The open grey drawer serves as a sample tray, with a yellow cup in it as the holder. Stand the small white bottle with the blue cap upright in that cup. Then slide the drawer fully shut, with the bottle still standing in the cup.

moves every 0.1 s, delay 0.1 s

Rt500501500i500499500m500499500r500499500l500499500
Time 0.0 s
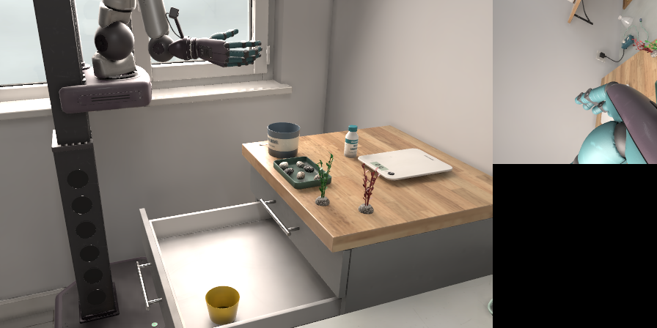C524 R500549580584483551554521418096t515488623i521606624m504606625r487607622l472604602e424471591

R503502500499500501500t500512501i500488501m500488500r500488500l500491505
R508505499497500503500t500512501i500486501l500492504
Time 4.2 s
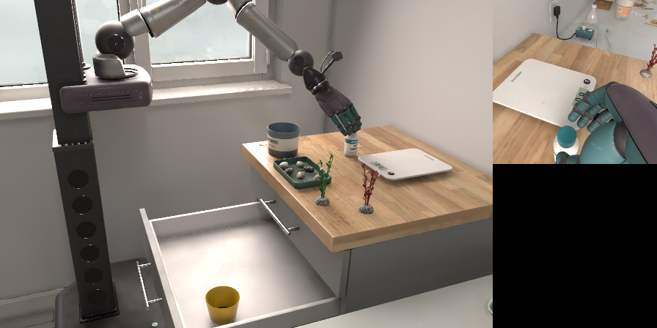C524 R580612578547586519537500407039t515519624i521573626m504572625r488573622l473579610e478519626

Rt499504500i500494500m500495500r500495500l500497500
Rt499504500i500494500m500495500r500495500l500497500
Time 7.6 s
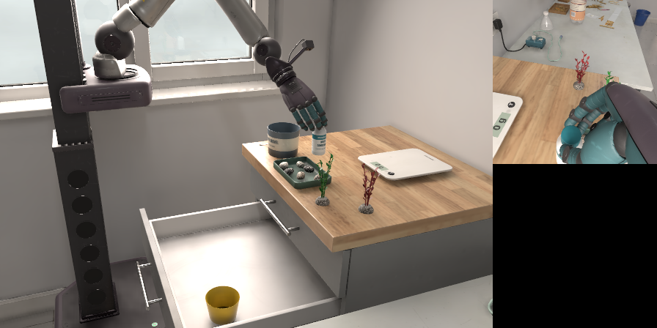C524 R548599544550586511521500402019t515528624i522562626m504562625r488556622l473558610e467496609

R449499447500506500500
R449499447500506500500
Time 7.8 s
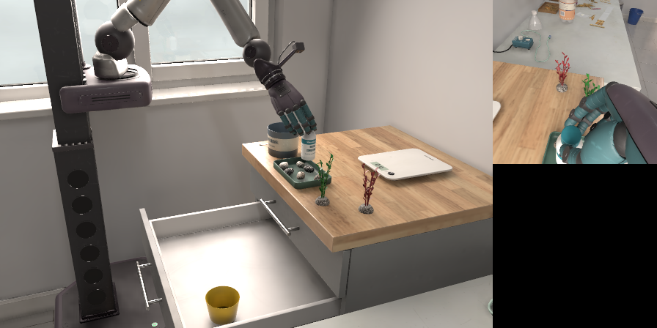C524 R540599535550586509518500402019t515528624i522562626m504562625r488556622l473558610e464493602

R449499447500506500500
R449500447500506500500t503513497i498489496m501495498
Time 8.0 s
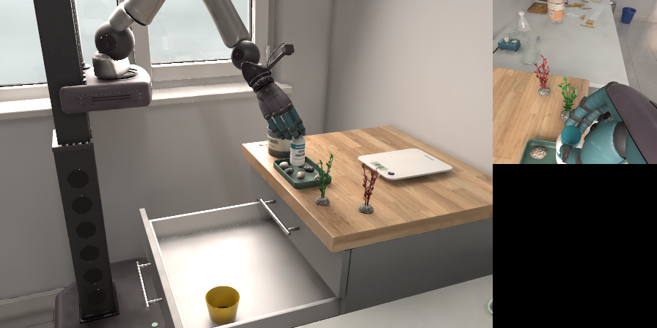C524 R532599526550586508515500401019t515528624i522562626m504562625r488556622l473558610e461491595

R448502447500506500500
R449504448500506500500
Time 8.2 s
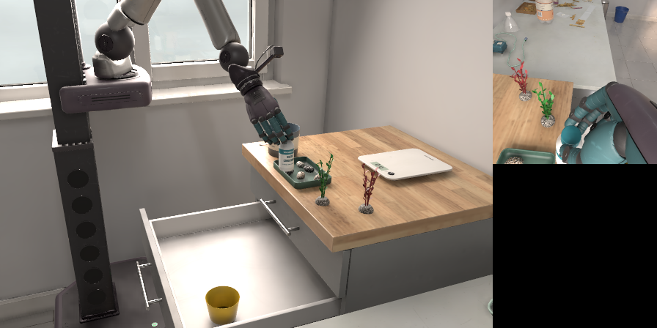C524 R524599518551586506511500401019t515528624i522562626m504562625r488556622l473558610e457489587

R449509448500506500500e480501457
R451516450500507500500e485507458
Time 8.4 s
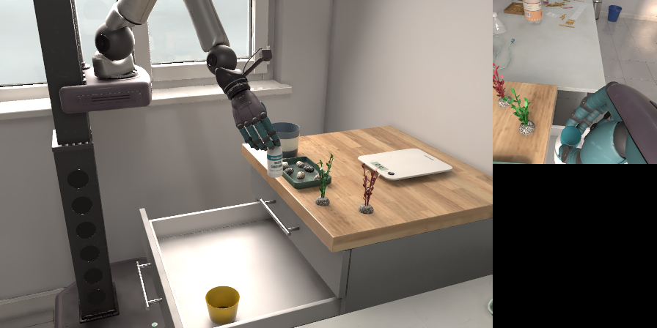C524 R516600509551586504508500400019t516527625i520561626m504562625r488556622l473558610e453488579

R452524452500507500500
R456533455500508500500
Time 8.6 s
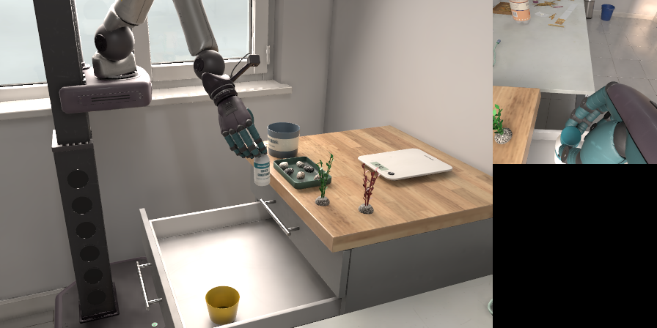C524 R508602501551586503504500400019t516527625i520561626m504561625r488556622l473558610e450488572

R459540458500508500500
R464549464500508500500
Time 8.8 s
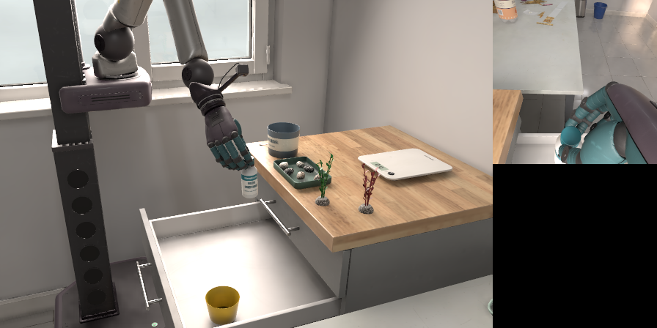C524 R500606493551586500500501400019t516527625i520561626m504561625r488556622l473558610e448491565

R469556470499508499500
R476563477499508500500t501515496i500490497m500497499
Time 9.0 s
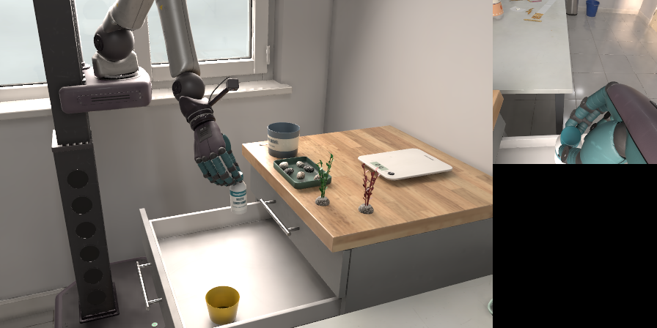C524 R494614486551586498496501400019t516527625i520561626m504561625r488556622l473558610e449496558

R481566483499508500500
R487569489500508500500
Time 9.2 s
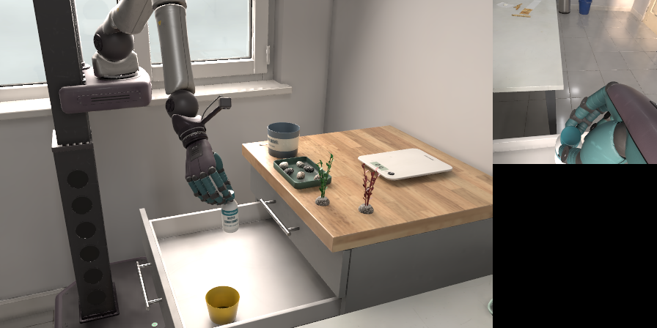C524 R490624482551586496491500400019t516527625i521561626m504561625r488556622l473558610e452504552

R491570494500507500500
R495568497500506500500e527563490
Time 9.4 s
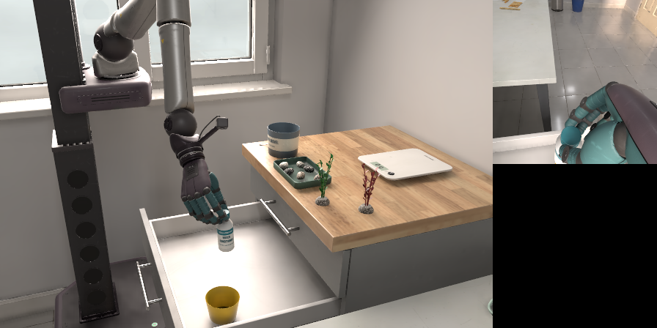C524 R488635479551586494487501401019t515527624i521561626m504562625r488556622l473558610e456513548

R497562500499504500500e524560495
R498549501499503500500
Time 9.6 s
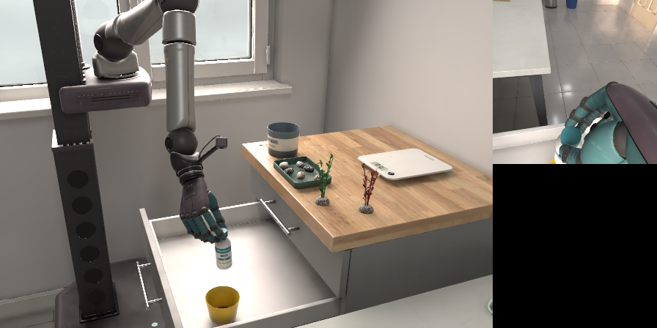C524 R487647478551586492483501401019t515527624i521561626m504562625r488556622l473558610e460524546

R498534501
R499518501
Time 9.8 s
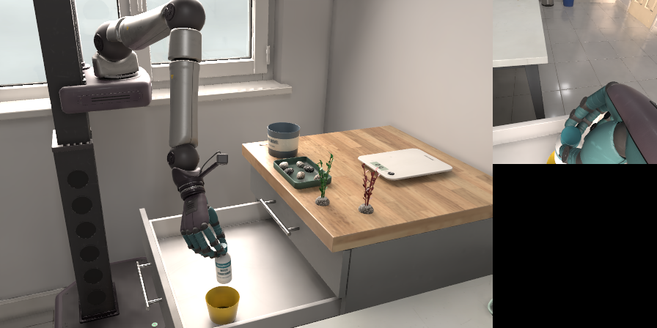C524 R486656478550586491482500402019t515527624i521561626m504562625r488556622l473558610e464533545

hold
hold
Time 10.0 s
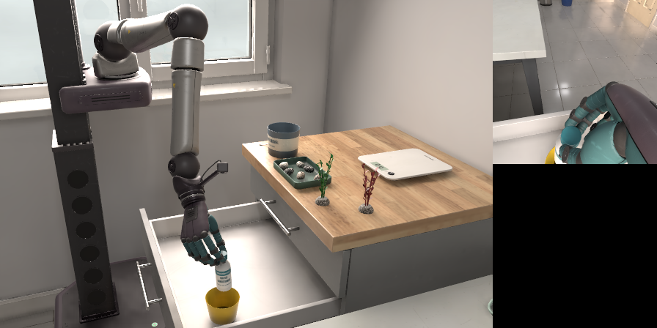C524 R486660478550586490481500402019t515527624i521561626m504562625r488556622l473558610e465537545

hold
hold
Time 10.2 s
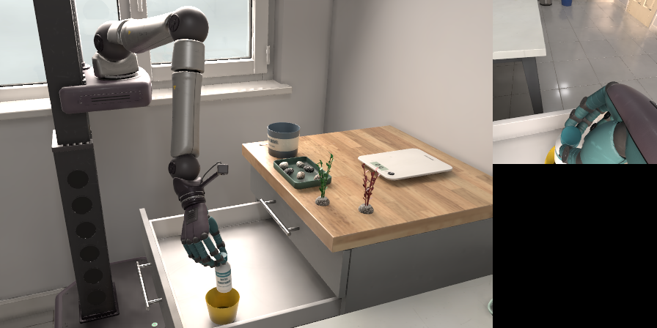C524 R486661478550586490481500402019t515527624i521561626m504562625r488556622l473558610e465537545

hold
hold
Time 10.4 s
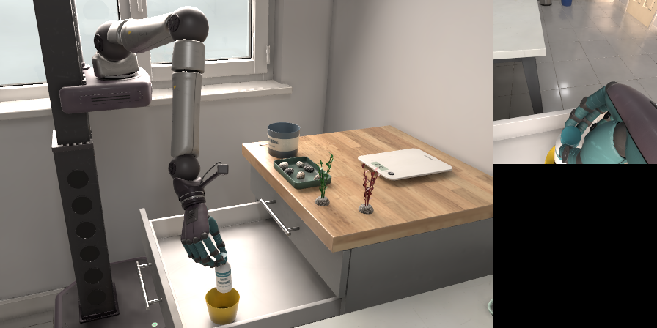C524 R486661478550586490481500402019t515527624i521561626m504562625r488556622l473558610e465537545

R499499501
hold
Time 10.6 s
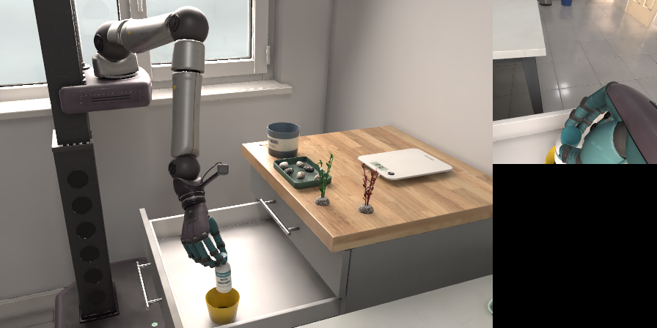C524 R486661478550586490481500402019t515527624i521561626m504562625r488556622l473558610e465537545

hold
R500505501500500501500
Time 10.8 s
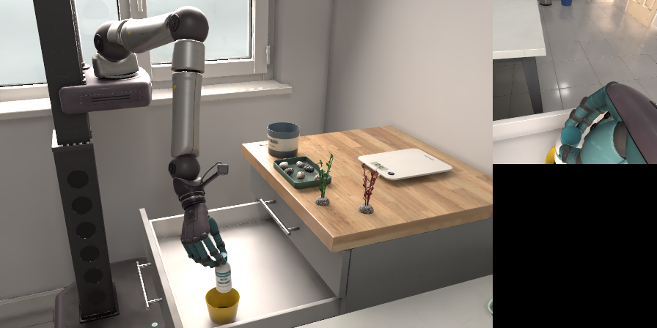C524 R486661479550586490481500402019t515527624i521561626m504562625r488556622l473558610e465537545

R500512502500500502500
R500524502501500503500
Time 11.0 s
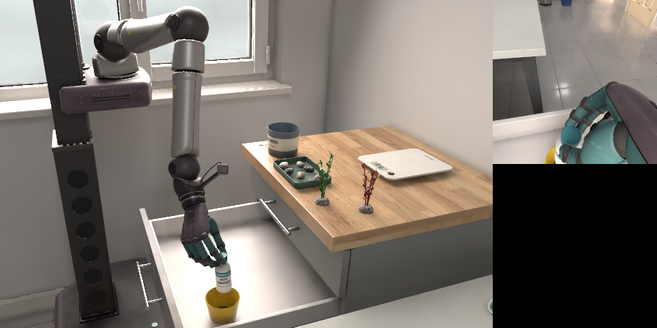C524 R486661479550586490481500402019t515527624i521561626m504562625r488556622l473558610e465538545

R500532502501500504500
R500539502500500504500
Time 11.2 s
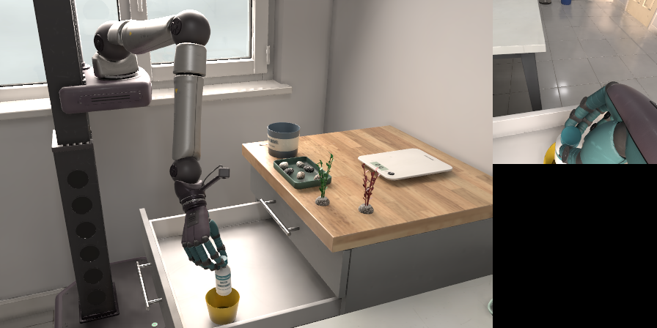C524 R487665479549587490481500402019t515527624i521561626m504562625r488556622l473558610e466540546

R500539502
R499533502
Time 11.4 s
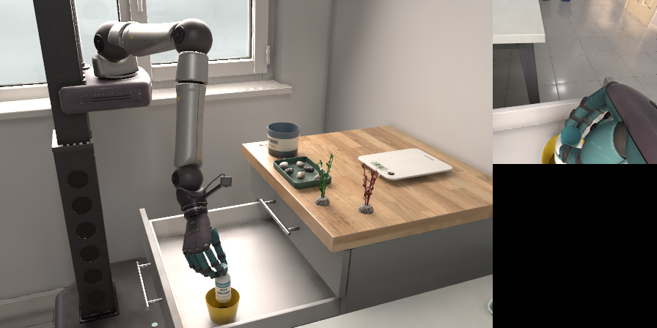C524 R487671479547588491481500402019t515527624i521561626m504562625r488556622l473558610e468546546

R499525501
R499518501500500500500
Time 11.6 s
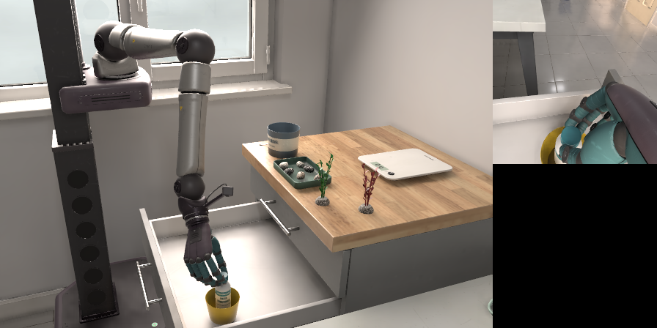C524 R487677479546589491481499402019t515527624i521561626m504562625r488556622l473558610e468552547

R499513501
R499508500
